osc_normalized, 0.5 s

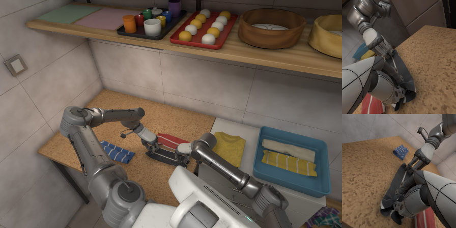R 522 263 827, 0 6 -100, -6 100 6, 0, tips 18 45 132, 25 60 135, 6 58 134, -11 47 60. L 511 454 826, 1 -5 -100, -6 100 -5, 0, tips 18 -43 132, 26 -60 135, 6 -59 134, -11 -47 60. Base. Camera -53 -28 1806, 62 37 -69, 46 -88 -5

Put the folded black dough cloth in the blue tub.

[-0.001, 0.004, 0.095, 0.000, 0.000, 0.000, 1.00, 0.001, 0.004, 0.002, 0.000, 0.000, 0.000, -0.003, -0.007, 0.000, 0.000, 0.000, 0.000, -0.002, -0.003, 0.094, 0.000, 0.000, 0.000, 1.00, 0.000, 0.000, 0.000, 0.000, 0.000, 0.000, 0.000, 0.000, 0.000, 0.000, 0.000, 0.000, 0.000, 0.000, 0.000]
